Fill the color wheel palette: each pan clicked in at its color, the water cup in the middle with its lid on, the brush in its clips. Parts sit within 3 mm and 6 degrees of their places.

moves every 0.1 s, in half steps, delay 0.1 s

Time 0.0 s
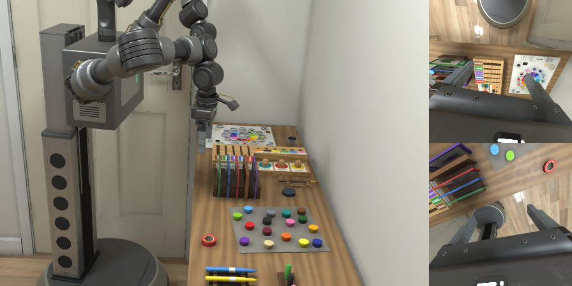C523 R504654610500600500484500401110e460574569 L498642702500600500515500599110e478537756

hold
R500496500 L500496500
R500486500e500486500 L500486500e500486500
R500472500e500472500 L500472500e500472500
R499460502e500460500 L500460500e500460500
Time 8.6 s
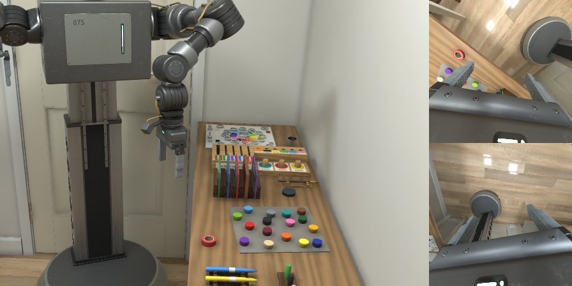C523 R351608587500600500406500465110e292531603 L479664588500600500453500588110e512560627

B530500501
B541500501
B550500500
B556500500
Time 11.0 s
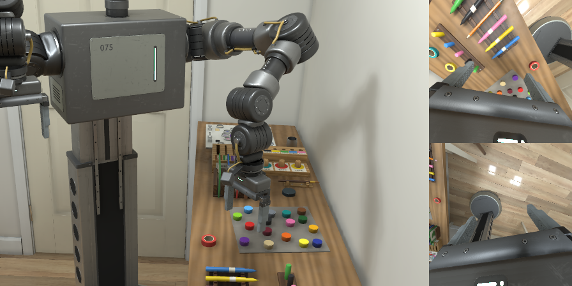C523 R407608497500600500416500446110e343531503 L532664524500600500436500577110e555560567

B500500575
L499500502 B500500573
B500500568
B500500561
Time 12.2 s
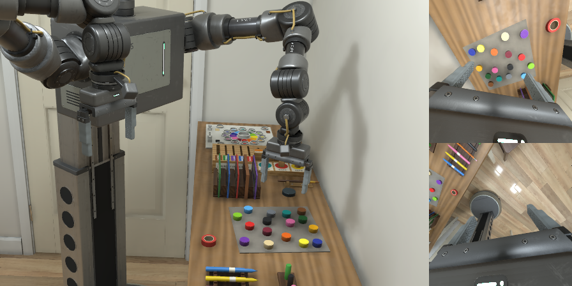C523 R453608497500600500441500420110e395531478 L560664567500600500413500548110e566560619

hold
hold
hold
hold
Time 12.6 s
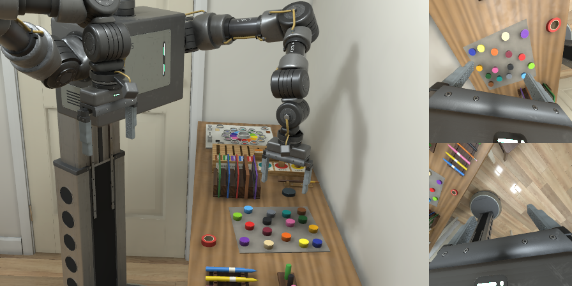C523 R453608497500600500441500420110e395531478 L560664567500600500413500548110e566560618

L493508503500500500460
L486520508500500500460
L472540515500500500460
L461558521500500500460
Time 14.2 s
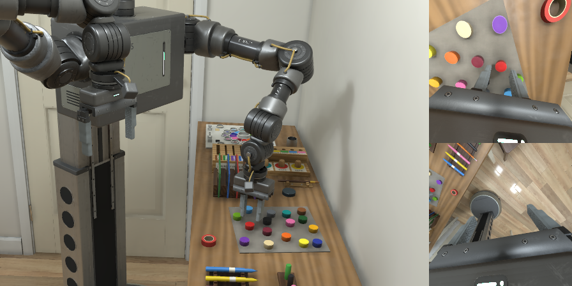C523 R453608497500600500441500420110e395531478 L540696577500600500412500548039e567587616

hold
hold
L500512500e501518506
L499524502e501538510
L499530502e499540509
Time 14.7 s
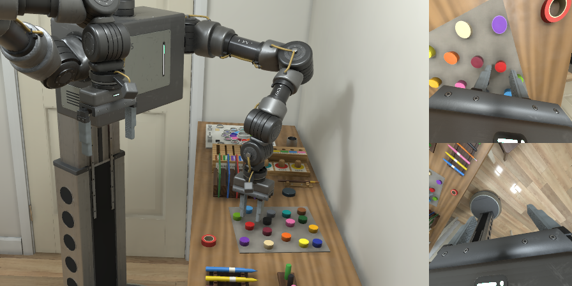C523 R453608497500600500441500420110e395531478 L540697577500600500412500548039e567589616

L500528500
L500520500
L500512500
hold
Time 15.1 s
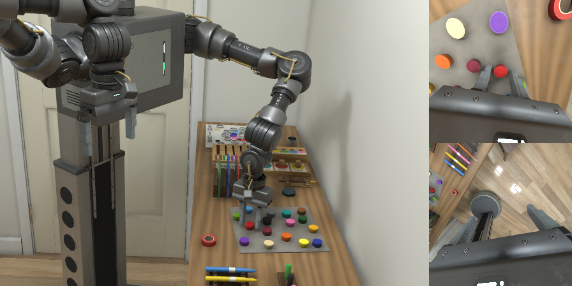C523 R453608497500600500441500420110e395531478 L540703577500600500412500548039e567595617

hold
L500500500500500500460
hold
hold
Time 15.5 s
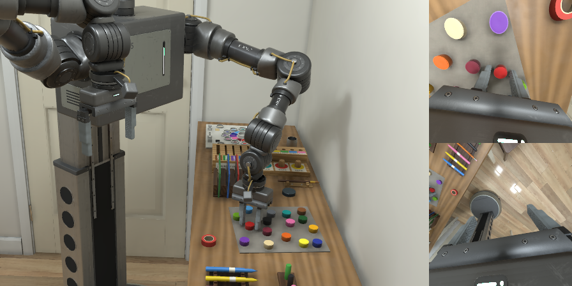C523 R453608497500600500441500420110e395531478 L540704577500600500412500548039e567596617

hold
hold
hold
L500484500
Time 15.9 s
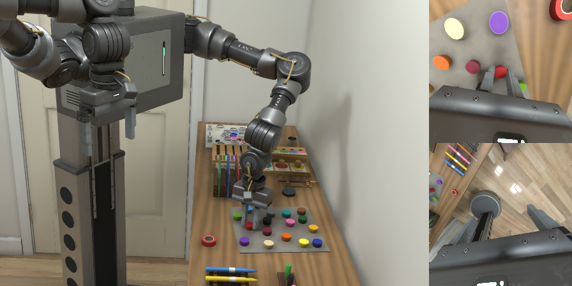C523 R453608497500600500441500420110e395531478 L540704577500600500412500548025e567596617

L500466500
L500436500500494500500
L501412503500488500500
L502396513500482500500
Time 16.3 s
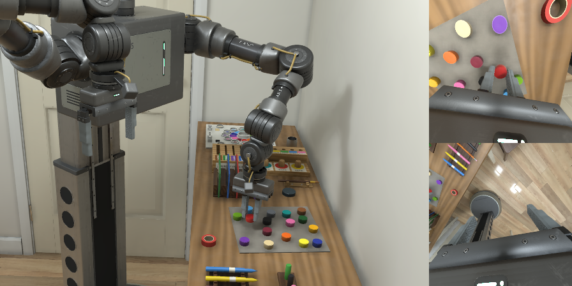C523 R453608497500600500441500420110e395531478 L540694577500600500411500545025e568591618

L504398528500478500500
L511422558500474500500
L518452589502474501500e529458579
L528480607502474501500e530478596
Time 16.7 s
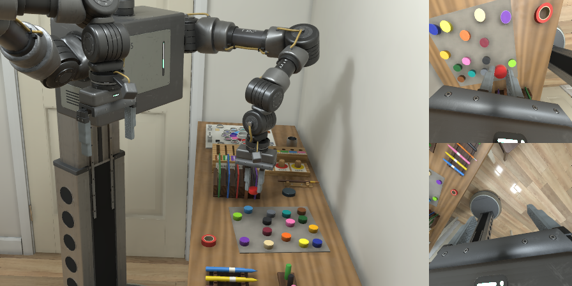C523 R453608496500600500441500420110e395531478 L541676586500600499405501530025e572576626

L537494610502476501500e529492612
L549502606502476501500e524500621
L560502601500474500500e514498622
L559500598500474500500
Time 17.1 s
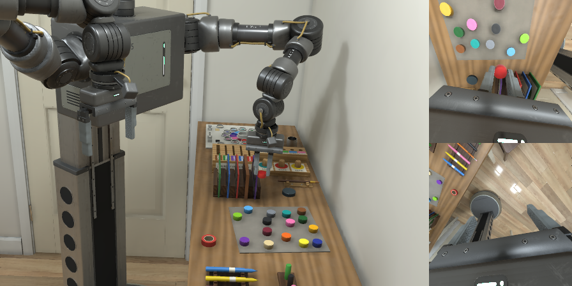C523 R453608497500600500441500420110e394531478 L550674608500600500401500512025e578574649

L557500601500474500500
L549500603501476498500
L544500607501476498500
L537500608500476500500e468516631
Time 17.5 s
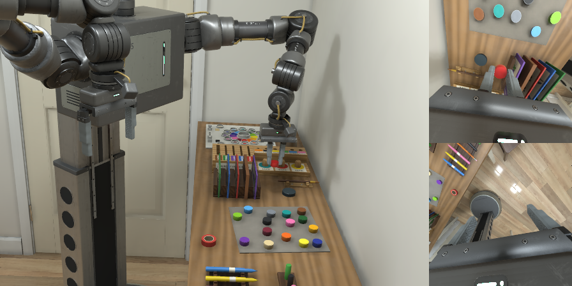C523 R453608497500600500441500420110e395531478 L563674632500600499400500492025e577574683

L532500612502474501500e458522632
L524500616502474501500e449514624
L515500613501476498500
L505500614501474498500
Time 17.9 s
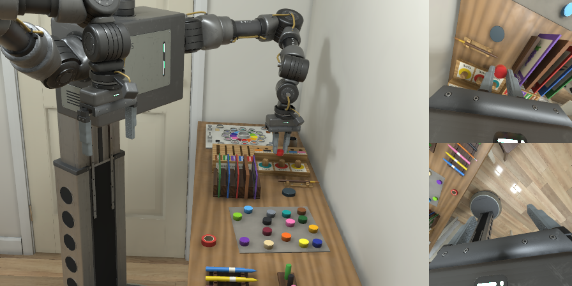C523 R453608497500600500441500420110e394531478 L568674652499600500403499476025e570577703

L495500614500474500500
L488500615500476500500
L483500614500476500500
L476500610502476501500
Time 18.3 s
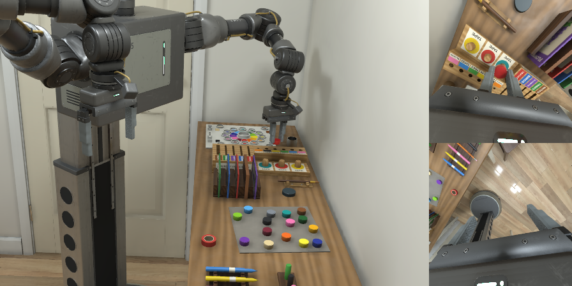C523 R453608497500600500441500420110e395531478 L567674677500600499409500459025e554581728

Re500502500 L469502610502474501500e396520577
L460502607501474498500e394502568
L453500605501474498500e395482559
L448502602501476498500e401466549
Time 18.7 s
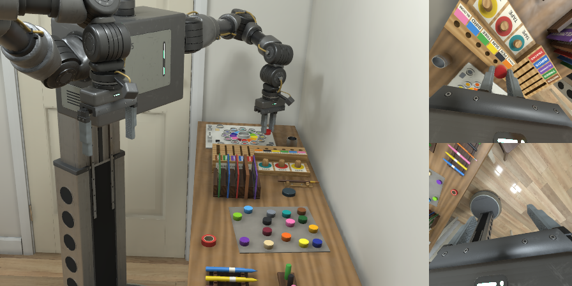C523 R453608497500600500441500420110e395531478 L561675700500600499418500442025e532584745

L449508605502476501500
L454518604500476500500
L459530600500474500500
L464548593500474500500
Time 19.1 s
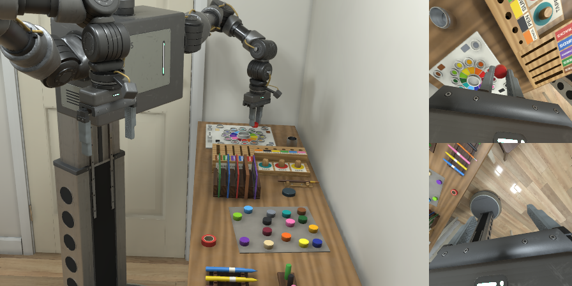C523 R453608497500600500441500420110e395531477 L551677722500600500430500429025e511579754

L470562578500476500500e459516510
Re497502501 L484570549501482498500e485530502
L495566520501488498500e506530499
L500550504e517520496
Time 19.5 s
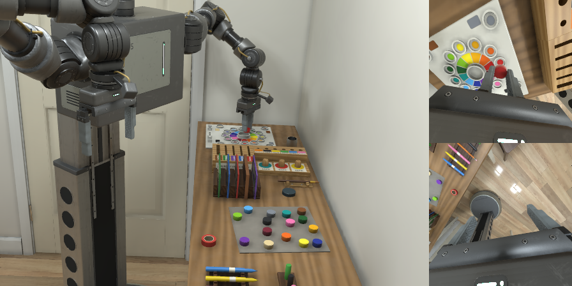C523 R453608497500600500441500420110e394531478 L546690735500600500442500419025e502581756

L500532500e514514497
L499516497e509512496
L498508499
hold
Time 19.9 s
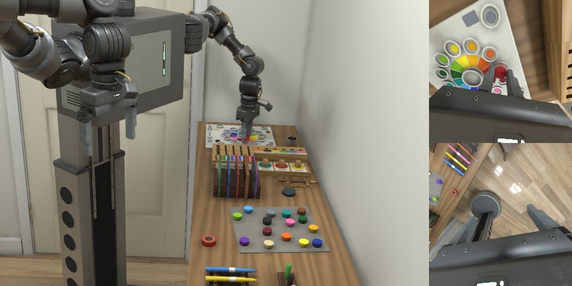C523 R453608497500600500441500420110e395531478 L546697735500600500443500418025e505585755

hold
hold
hold
L498508499
L496516500
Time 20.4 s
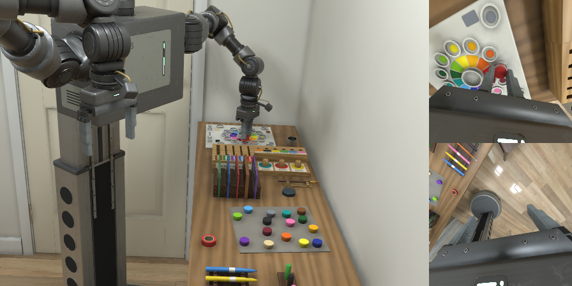C523 R453608497500600500441500420110e395531478 L546697735500600500443500418025e505585755

L496520500
L498518499
L500518500
L500518500
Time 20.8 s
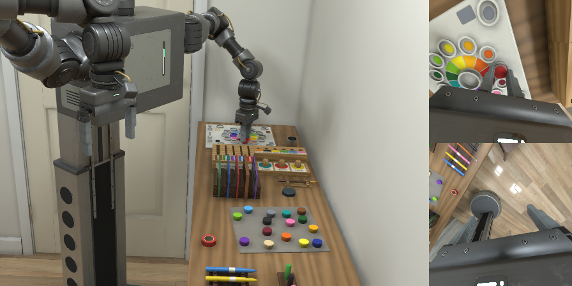C523 R453608497500600500441500420110e395531478 L545701735500600500443500418025e506587755

L500518500
L500520500
L500520500499500502500
hold
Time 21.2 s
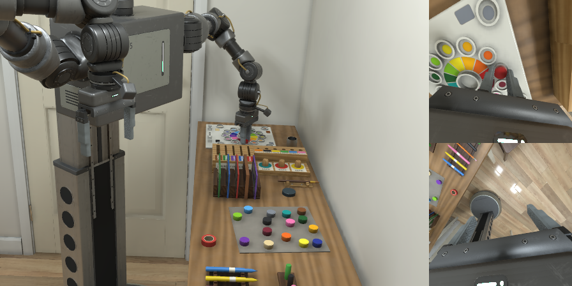C523 R452608496500600500441500420110e395531478 L545702735501600500443501418026e508587754

L500510500
L500504500
L500502500
hold
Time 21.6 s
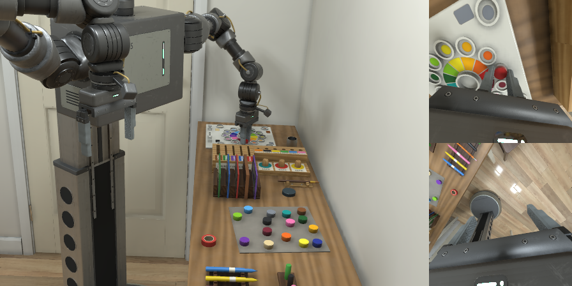C523 R453608497500600500441500420110e395531478 L545702735500600500443500418026e508587754

hold
L500500500
L500498500
hold
hold
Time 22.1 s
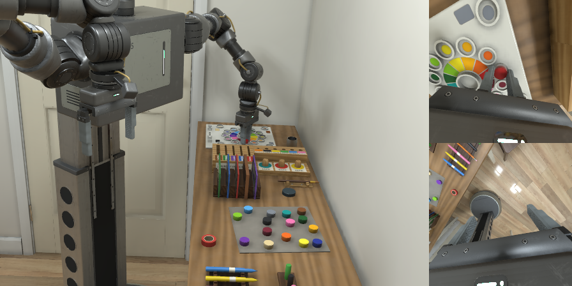C523 R453608497500600500441500420110e395531478 L545702735500600500443500418026e508587754

hold
L500494500
L500490500
L500492500
hold
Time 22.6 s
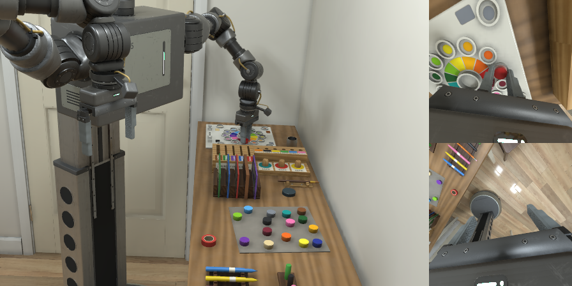C523 R453608497500600500441500420110e395531478 L545701735500600500443500418026e507586754

L500504500
L500508500e500506500
Le500506500
hold
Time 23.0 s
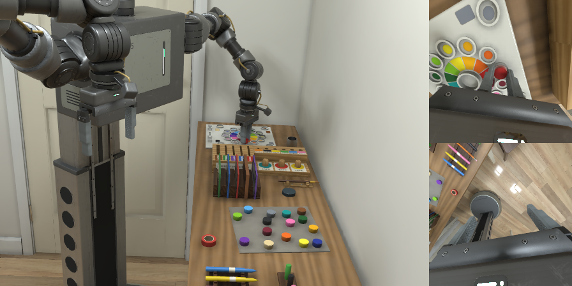C523 R453608497500600500441500420110e395531478 L545702735500600500443500418026e507587754

hold
hold
L498500499500500500514
hold
L500500500
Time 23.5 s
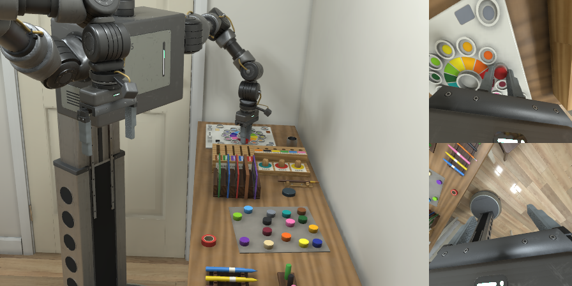C523 R453608497500600500441500420110e395531478 L545702735500600500443500418037e507587754

hold
L500496500
L500488500
L500484500
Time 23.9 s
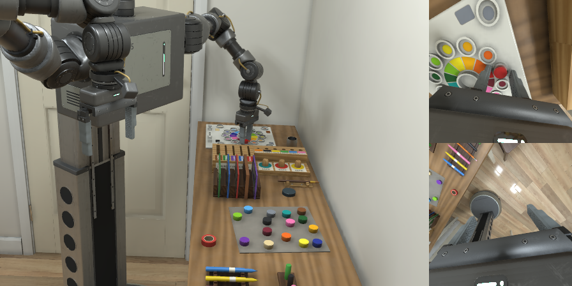C523 R453608497500600500441500420110e395531478 L545701735500600500443500418040e507587754

L497484501
L497488501
hold
hold
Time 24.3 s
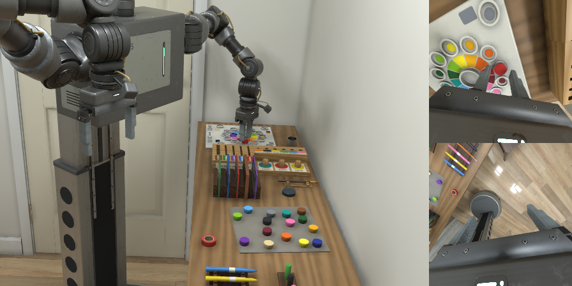C523 R453608497500600500441500420110e395531478 L545698735500600500443500418040e506585755

L500500500500500500473
hold
hold
hold
hold
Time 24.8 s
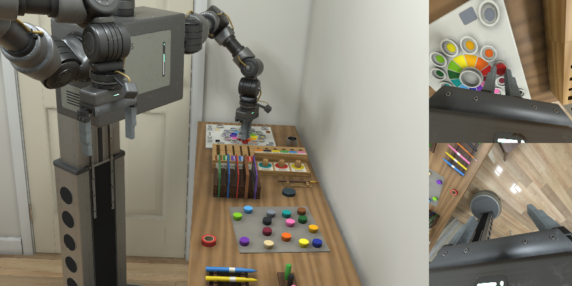C523 R453608497500600500441500420110e395531478 L545698735500600500443500418013e506585755

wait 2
L500504500
L500510500
L500510500
L501508498
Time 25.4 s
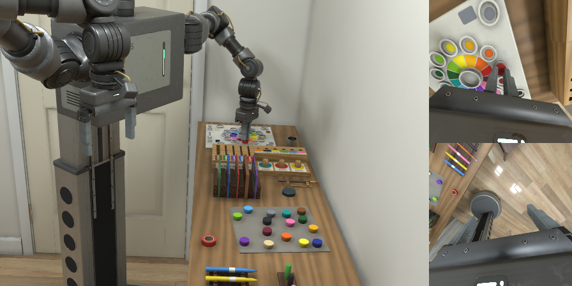C523 R453608497500600500441500420110e395531478 L545700735500600500443500418013e507586755

hold
hold
hold
L500510500e501512498
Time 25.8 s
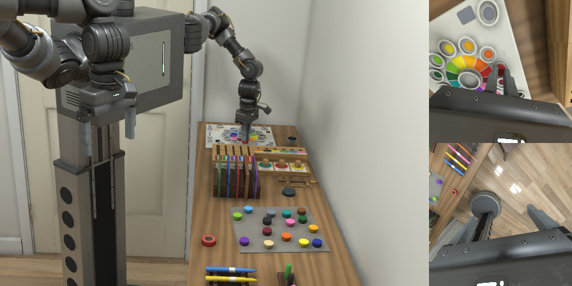C523 R453608497500600500441500420110e395531478 L545700735500600500443500418013e507586755

L500516500
L499524502
L499528502
hold
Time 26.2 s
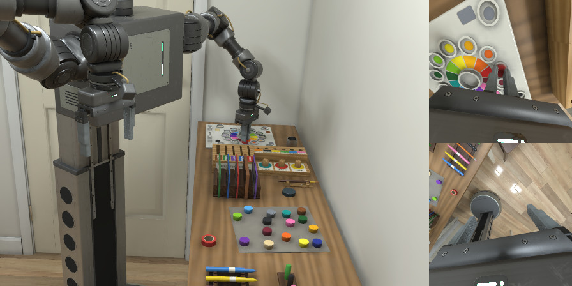C523 R452608496500600500441500420110e395531478 L545700735501600501443501418013e507587755

L500524500
L500516500
L500508500
L500506500499500502500
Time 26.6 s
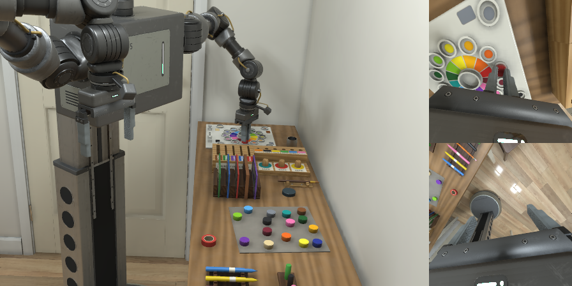C523 R453608496500600500441500420110e395531478 L545700735500600500443500418013e507587755

hold
hold
L500500500
L500492500
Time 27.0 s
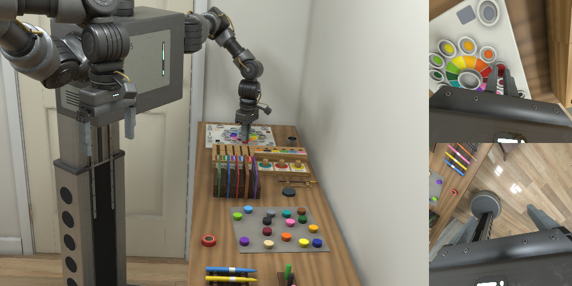C523 R453608497500600500441500420110e395531478 L545700735500600500443500418013e507586755

L500478500
L498464499500500500527
L503440492e478480505
L507422481e480474506
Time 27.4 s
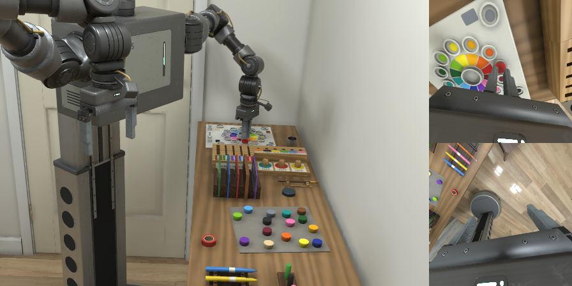C523 R453608497500600500441500420110e395531478 L545695735500600500443500418013e505584755

L520422453e506478501
L534440427
L544458407
L546472399
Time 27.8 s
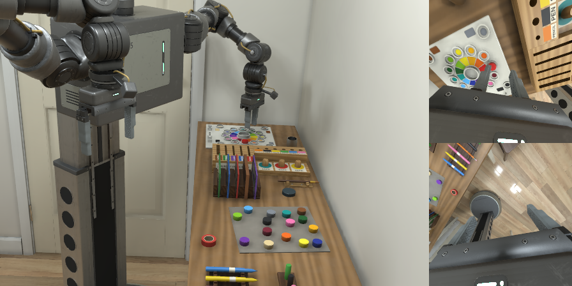C523 R453608497500600500441500420110e395531478 L550680724500600500443500418040e506580755

L547482395
L547488395e601518459
L546494396
L546496396
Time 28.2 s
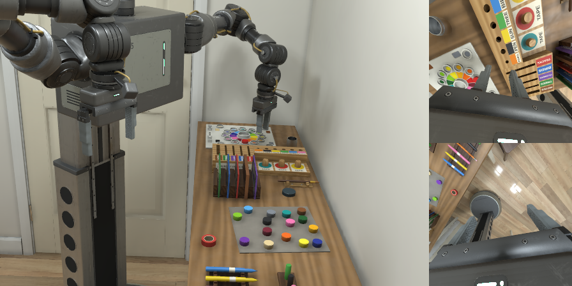C523 R453608497500600500441500420110e395531478 L559676702500600500443500418040e525581748

L542500394
L536500393
L526500389
L516500387
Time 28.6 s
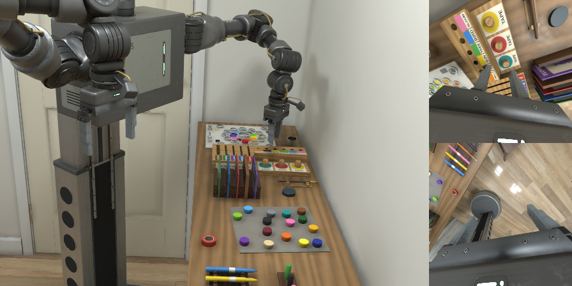C523 R453608497500600500441500420110e395531478 L567676680500600500443500418040e547583734

L509500388
L504498384e576506401
L497500387e568504394
L491500386e564494386
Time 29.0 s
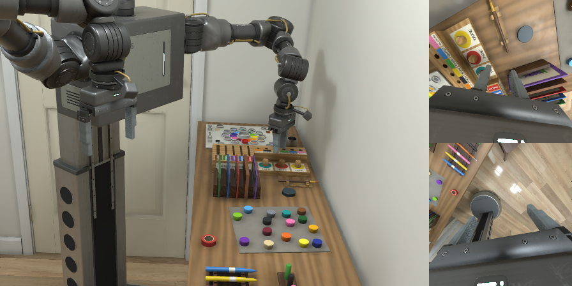C523 R453608497500600500441500420110e395531478 L568676653500600500443500418040e568585709

L481500387e556488384
L473498392e546486380
L472498390e538482378
L474498390e528488371
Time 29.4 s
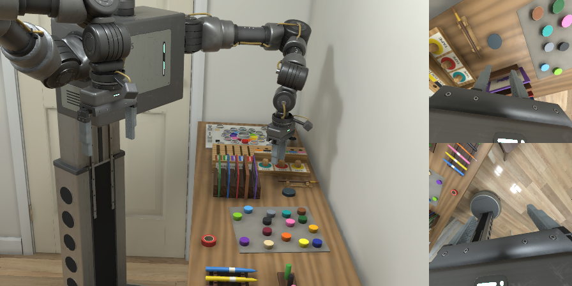C523 R453608497500600500441500420110e395531478 L564676632500600500443500418040e576584689

L483500391e517498381
L490500388e509504383
L500502387e501502388
L507502387e495502391
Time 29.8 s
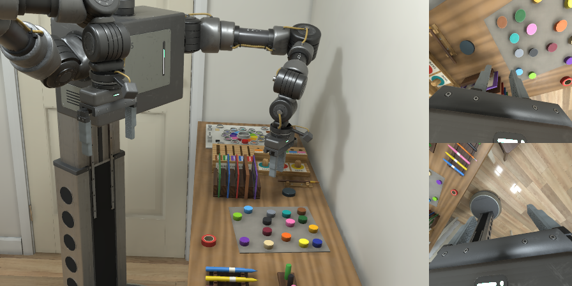C523 R453608497500600500441500420110e395531478 L561676606500600501443500418040e580582657

L511504387498498499500e489504397
L512510390e483510402
L514514391e477510401
L514520391
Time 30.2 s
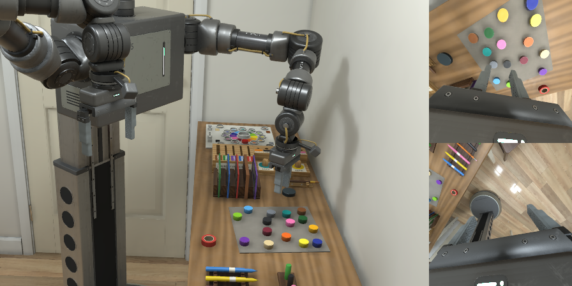C523 R453608497500600500441500420110e395531478 L563678585500600500444500417040e577583641

L514536398
L512552413
L507562448
L504564479
